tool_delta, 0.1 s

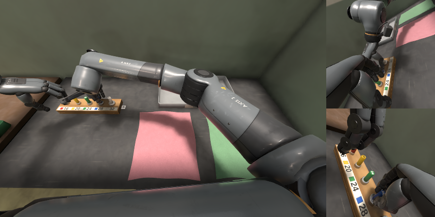R -323 416 376, -5 100 8, -57 -9 82, 9, tips 17 33 123, 25 58 125, 6 59 125, -13 52 121. L -427 344 283, 8 100 5, -83 9 -56, 47, tips 17 -15 124, 26 -78 125, 6 -78 125, -15 -78 121. Base. Camera 1284, 0 80 61, 100 0 0

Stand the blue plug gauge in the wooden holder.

R500501500500500500504t500498500i500503500m500503500r500504500 L500500500500500500501t499501499i500500500m500500500r500500500 B500500500
